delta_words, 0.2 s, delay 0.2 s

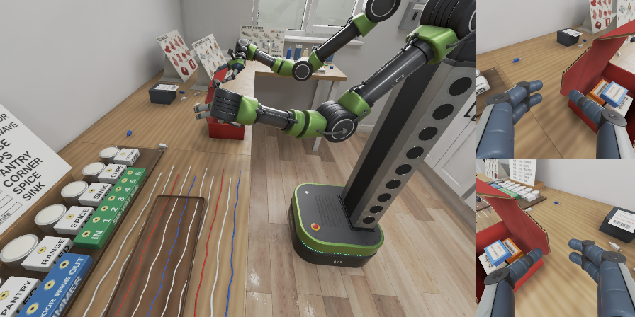R -75 347 1086, -68 49 -55, -65 -5 76, 40, tips 0 -29 145, 12 28 146, -12 28 146. L -102 347 718, -59 48 65, 76 6 65, 40, tips 0 29 145, 12 -28 147, -12 -28 147. Base. Camera 506, 2 62 79, 100 -4 0

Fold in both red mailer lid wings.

R left 2 up 1 near 45 tipaway 0 open 1t500500500i500500500m500500500 L right 6 away 43 tipaway 0 open 1t500500500i500500500m500500500 B500500500
